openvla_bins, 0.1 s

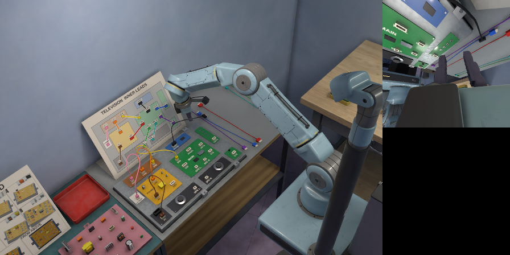R -5 -42 1747, 28 64 72, -18 -70 69, 30. Base. Camera 1343, -7 -70 -71

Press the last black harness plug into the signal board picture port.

132 126 139 131 126 108 107 128 128 128
